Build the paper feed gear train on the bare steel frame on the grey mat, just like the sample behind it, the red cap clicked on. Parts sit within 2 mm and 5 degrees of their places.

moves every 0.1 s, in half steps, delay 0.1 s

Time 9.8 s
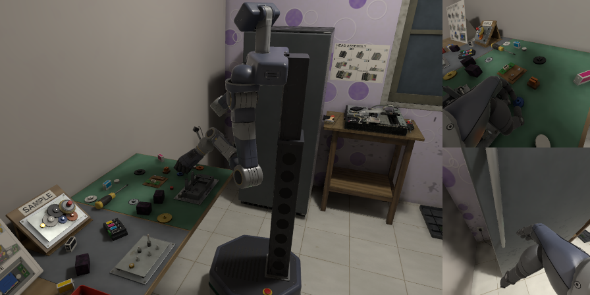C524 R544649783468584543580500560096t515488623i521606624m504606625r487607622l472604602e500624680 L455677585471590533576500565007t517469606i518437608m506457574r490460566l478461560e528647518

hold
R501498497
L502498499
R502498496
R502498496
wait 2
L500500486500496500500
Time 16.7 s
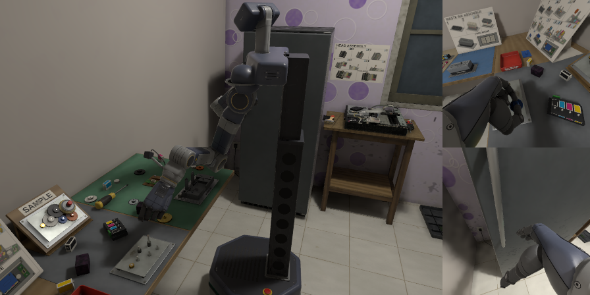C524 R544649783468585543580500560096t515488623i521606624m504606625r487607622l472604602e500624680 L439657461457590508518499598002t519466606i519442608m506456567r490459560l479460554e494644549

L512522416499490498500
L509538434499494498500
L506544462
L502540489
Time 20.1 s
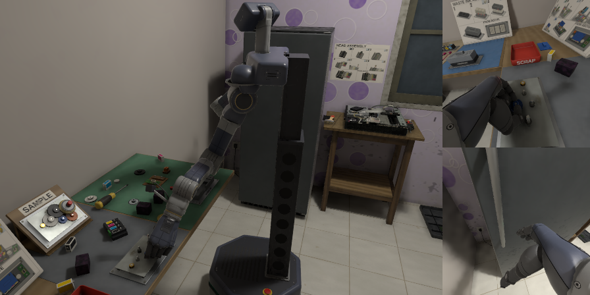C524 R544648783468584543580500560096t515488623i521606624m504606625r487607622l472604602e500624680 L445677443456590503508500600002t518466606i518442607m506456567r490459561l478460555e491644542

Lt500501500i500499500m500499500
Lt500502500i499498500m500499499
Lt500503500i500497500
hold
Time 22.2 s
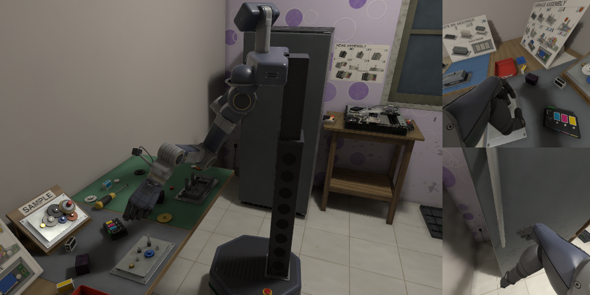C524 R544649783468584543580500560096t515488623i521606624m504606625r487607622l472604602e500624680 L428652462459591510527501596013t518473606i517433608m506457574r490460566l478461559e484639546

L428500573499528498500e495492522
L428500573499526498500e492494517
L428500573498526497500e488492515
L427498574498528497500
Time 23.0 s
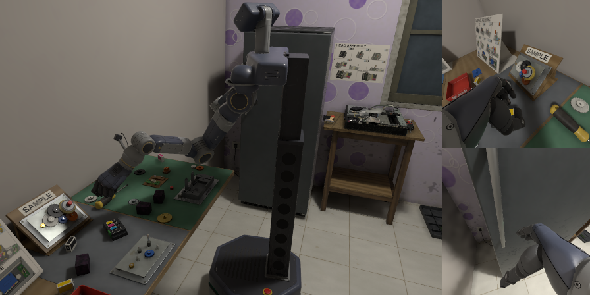C524 R544648783468584543580500560096t515488623i521606624m504606625r487607622l472604602e500624680 L396652495470593522563501578013t518473606i517433608m506457574r490460566l478461559e480636554

L427498574499526498500
L428502573499528498500
L429510570499526498500
L438532562499520498500
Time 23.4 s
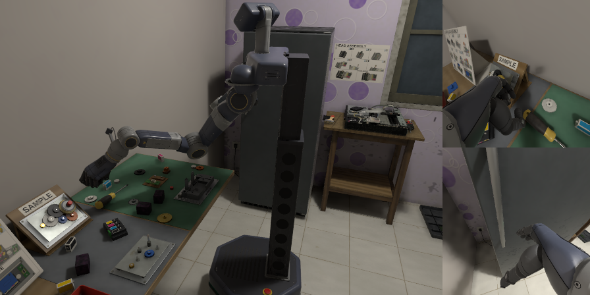C524 R544649783468585543580500560096t515488623i521606624m504606625r487607622l472604602e500624680 L380653512478594527578501563013t518473606i517433608m506457574r490460566l478461559e474631555

L450558552500514500500
L469576532
L488580510501502502500e505504497
L499572498
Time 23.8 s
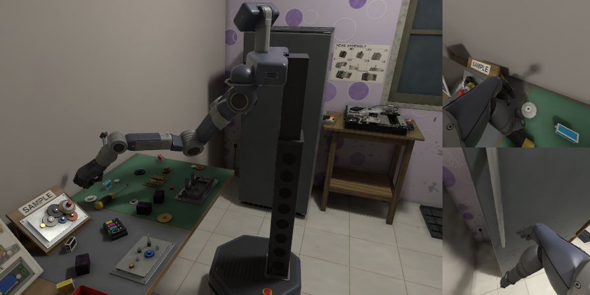C524 R544649783468585543580500560096t515488623i521606624m504606625r487607622l472604602e500624680 L368664524482594529584500554013t518473606i517433608m506457574r490460566l478461559e471628554

L503554498
L505532497
hold
hold
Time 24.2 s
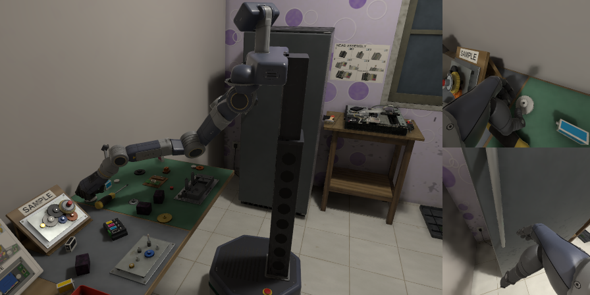C524 R544649783468584543580500560096t515488623i521606624m504606625r487607622l472604602e500624680 L368676525482594529585500553013t518473606i517433608m506457574r490460566l478461559e472630553

L502500499
hold
L497500502
L492502505
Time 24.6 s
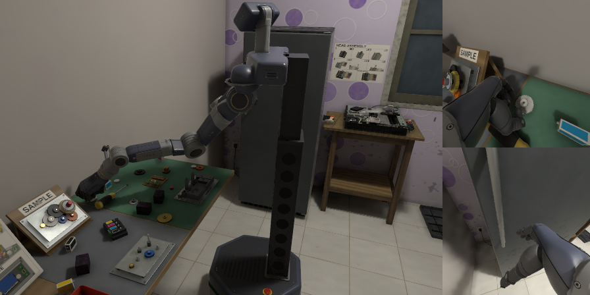C524 R544649783468585543580500560096t515488623i521606624m504606625r487607622l472604602e500624680 L368676525481594529584500553013t518473606i517433608m506457574r490460566l478461559e472630553

L491508508
L492516510
L494520509
L495518508
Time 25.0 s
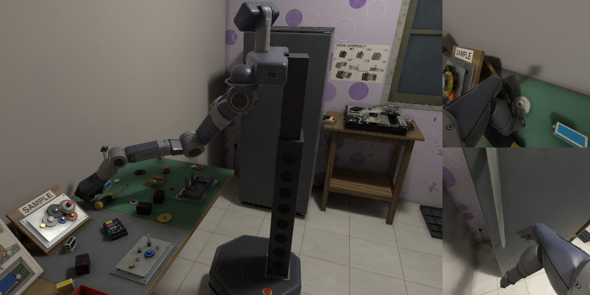C524 R544649783468585543580500560096t515488623i521606624m504606625r487607622l472604602e500624680 L366679527482594529585500553013t518473606i517433608m506457574r490460566l478461559e471629553

L498514504
L500510500
hold
hold
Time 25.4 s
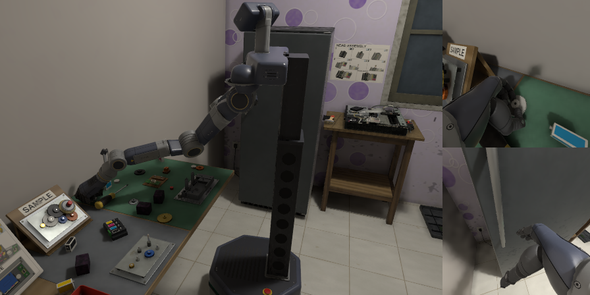C524 R544649783468585543580500560096t515488623i521606624m504606625r487607622l472604602e500624680 L365682528482594529584500553013t518473606i517433608m506457574r490460566l478461559e471628552

hold
hold
L503502498t499501500
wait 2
Lt499499501i500501500
Lt500496500i501505500
hold
Lt500496500i500505500
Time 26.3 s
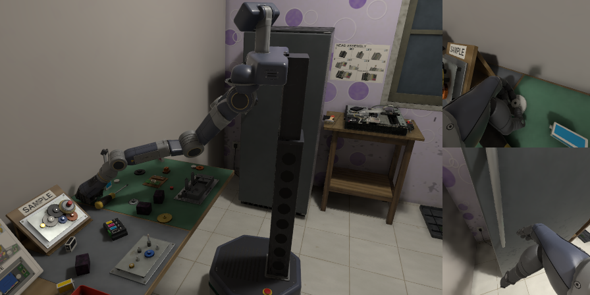C524 R544649783468585543580500560096t515488623i521606624m504606625r487607622l472604602e500624680 L365682528482594529584500554010t517471606i518436608m506457574r490460566l478461559e471628552

Li500505500
L502502499i500505500
Lt500498500i500499500
Lt500500499i500501499
Lt500499499i500503498m500500497r500500497l501499498
Li501504499
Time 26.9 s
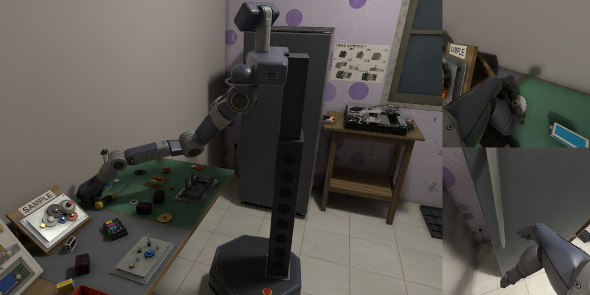C524 R544649783468585543580500560096t515488623i521606624m504606625r487607622l472604602e500624680 L365682528481594529584500554006t518468606i518439608m507457574r490460566l478461559e471629552

Lt500498500m500500497r500500497l501500497
Lm500500497r500500497l500500498
Lm500500497r500500497l500500498
Lm500500497l500500498
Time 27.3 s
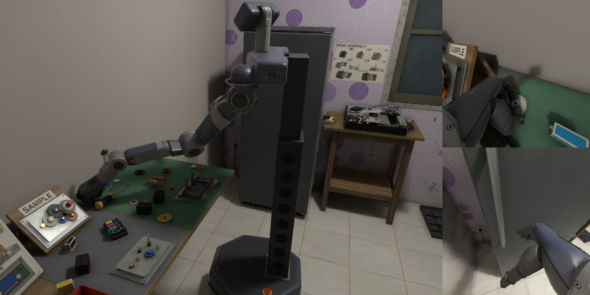C524 R544649783468584543580500560096t515488623i521606624m504606625r487607622l472604602e500624680 L365682528481594529584500554005t518468606i519440608m507456569r490460562l479460556e471629552

L502500499r500499498l500499498
L502498499
L502490499
L502482499t500500499i500503499r500499499
L502466499r500499500
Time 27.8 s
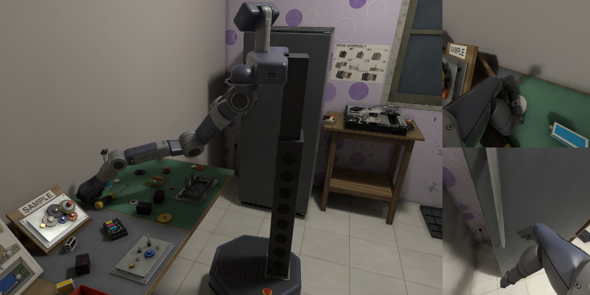C524 R544649783468585543580500560096t515488623i521606624m504606625r487607622l472604602e500624680 L365682528482594529584500554004t518468606i518440608m507456567r490459560l478459554e471629553

L502448499l500500501
L508428490m500500501
L516414480r500500501
L529422467500492500500
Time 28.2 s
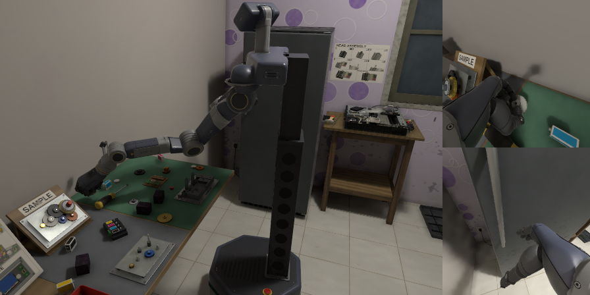C524 R544649783468585543580500560096t515488623i521606624m504606625r487607622l472604602e500624680 L366671527481594529584500554005t518468606i518440608m507456567r490458560l478459554e471628554

L542444451500478500500
L552470440500468500500
L554486436502466499500
L554496433502464499500t500498499i501504498e515512509
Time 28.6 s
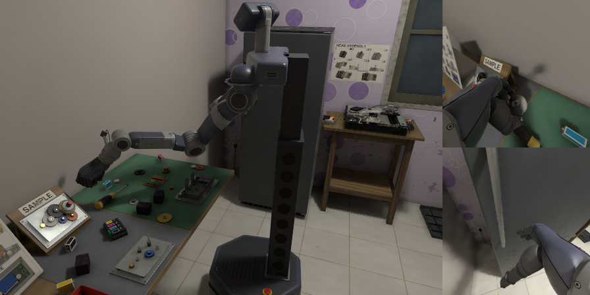C524 R544649783468584543580500560096t515488623i521606624m504606625r487607622l472604602e500624680 L374658518477594525576501565005t518468606i518440608m507457568r490458560l478459555e473630556

L556500435500464500500m500500499r499500499l501500499
L554500436500466500500
L554500436499466498500
L554500436499464498500t499499500i500503499
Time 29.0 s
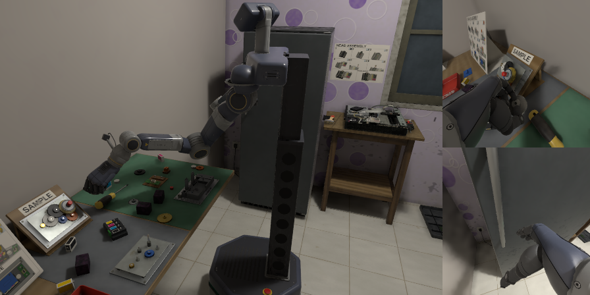C524 R544649783468585543580500560096t515488623i521606624m504606625r487607622l472604602e500624680 L385658503471594519556501583004t518468606i518440608m507456567r490459560l479459554e477633557

L554500436500464500500
L554500436500464500500r500500501
L556502435502464499500t500499499i501504498m500500501l500501501
L554500436502464499500
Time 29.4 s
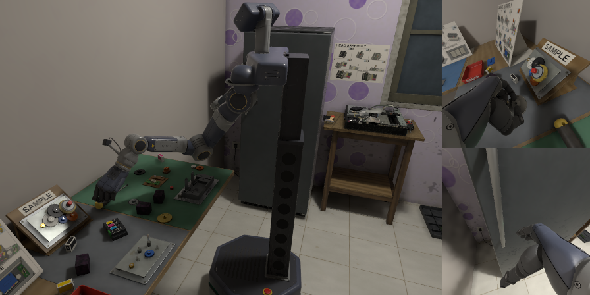C524 R544648783468584543580500560096t515488623i521606624m504606625r487607622l472604602e500624680 L396658489467594510531501595005t517468607i518440608m507457567r490459560l479459554e480635556

L554498436500464500500
L552500437500466500500
L554500436499466498500
L554500436499464498500
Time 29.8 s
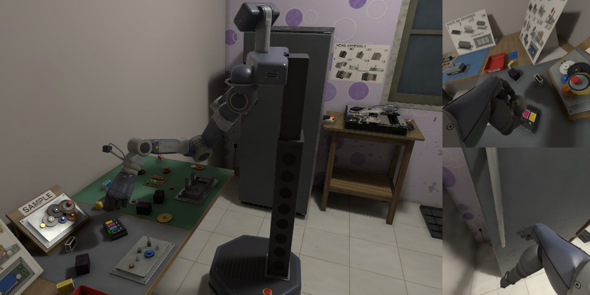C524 R544649783468584543580500560096t515488623i521606624m504606625r487607622l472604602e500624680 L408658475465594502505500600004t518468606i518440608m507457568r490459560l478460555e479635555

L552500437500464500500
L552500437500464500500e480486487
L554500436500464500500
L552500437500466500500
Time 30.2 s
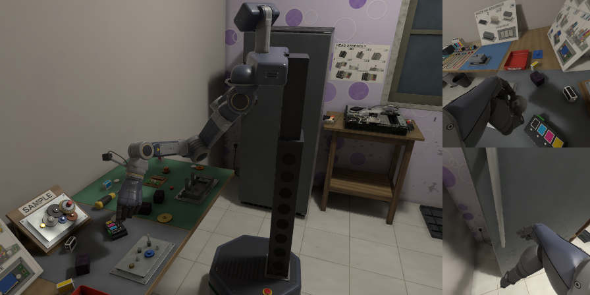C524 R544648783468584543580500560096t515488623i521606624m504606625r487607622l472604602e500624680 L419658461467594492477500597004t518468606i518440608m507457568r490459560l478460555e476633551

L554500436500466500500
L552504437500464500500
L552512440500464500500
L544530447500474500500
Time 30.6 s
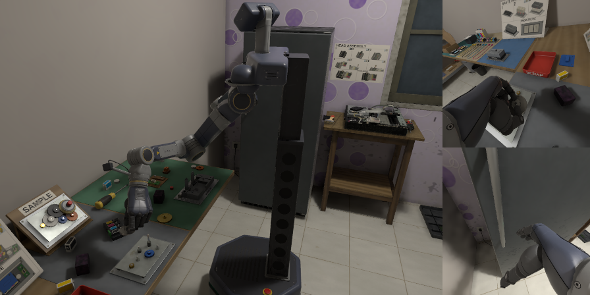C524 R544649783468584543580500560096t515488623i521606624m504606625r487607622l472604602e500624680 L431658447470594484452500588004t518468606i518440608m507457568r490459560l478460555e471630545

L535552458
L521556477
L509546492
L503530498
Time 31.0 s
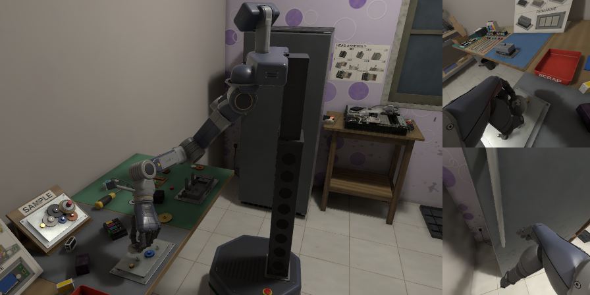C524 R544648783468584543580500560096t515488623i521606624m504606625r487607622l472604602e500624680 L438668438472594481443500582004t518468606i518440608m507457568r490459560l478460555e472631540

hold
hold
hold
hold
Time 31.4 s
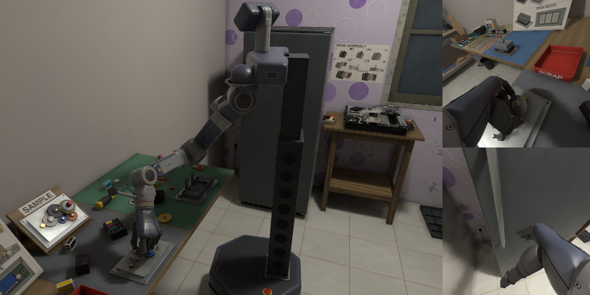C524 R544648783468584543580500560096t515488623i521606624m504606625r487607622l472604602e500624680 L438671437472594481443500582004t518468606i518440608m507457568r490459560l478460555e473632539

L501500502
L501502502
L503506501
L504508499
L502510499
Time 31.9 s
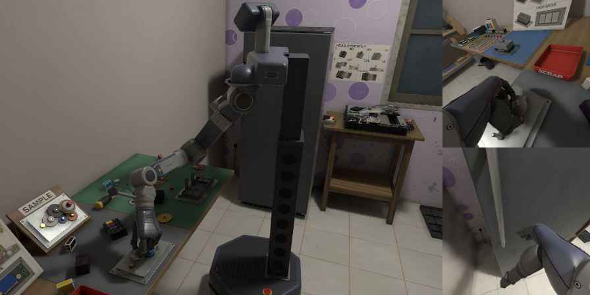C524 R544648783468584543580500560096t515488623i521606624m504606625r487607622l472604602e500624680 L438672438472594480443500582004t518468606i518440608m507457568r490459560l478460555e474633540

L502510499
L502510499
L502512499
L502512499
